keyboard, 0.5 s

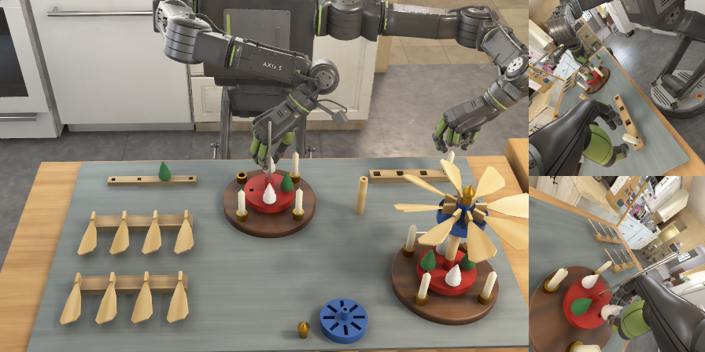R 13 903 1078, -15 99 8, -85 -9 -52, 12, tips 15 32 124, 24 60 125, 6 58 125, -10 43 56, -22 42 51. L 433 897 1128, 0 100 1, 100 0 3, 32, tips 15 -23 125, 23 -71 125, 6 -70 125, -10 -40 66, -22 -39 60. Base. Camera 1008, 0 66 75, 100 0 0

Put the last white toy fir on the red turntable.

R> f10 x12 thumb -1 0 0 middle 0 -1 -1 L> x1
